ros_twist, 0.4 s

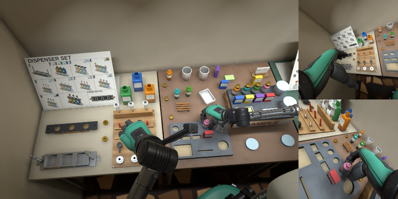R 463 -125 75, 1 14 -99, 100 3 1, 22, tips 15 29 124, 24 66 126, 6 65 125, -10 43 56, -22 42 51. L 427 223 426, 0 1 -100, -100 0 0, 96, tips 15 12 123, 21 -106 124, 4 -106 125, -13 -107 122, -28 -104 102. Base. Camera 216 294 1056, 45 -23 -87, -53 -84 -6

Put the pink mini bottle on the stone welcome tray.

right_twist: {linear: {x: 0.000, y: 0.000, z: -0.001}, angular: {x: 0.00, y: 0.00, z: 0.00}}
right_gripper: {position: 0.027}
right_thumb: {thumb_x: -0.001, thumb_y: -0.022, thumb_z: 0.004}
right_index: {index_x: 0.002, index_y: 0.016, index_z: 0.003}
right_middle: {middle_x: 0.000, middle_y: 0.012, middle_z: 0.003}
right_ring: {ring_x: 0.000, ring_y: 0.000, ring_z: 0.000}
right_little: {little_x: 0.000, little_y: 0.000, little_z: 0.000}
left_twist: {linear: {x: 0.000, y: 0.000, z: 0.000}, angular: {x: 0.00, y: 0.00, z: 0.00}}
left_gripper: {position: 0.096}
left_thumb: {thumb_x: 0.000, thumb_y: 0.000, thumb_z: 0.000}
left_index: {index_x: 0.000, index_y: 0.000, index_z: 0.000}
left_middle: {middle_x: 0.000, middle_y: 0.000, middle_z: 0.000}
left_ring: {ring_x: 0.000, ring_y: 0.000, ring_z: 0.000}
left_little: {little_x: 0.000, little_y: 0.000, little_z: 0.000}
cmd_vel: {linear: {x: 0.000, y: 0.000}, angular: {z: 0.000}}
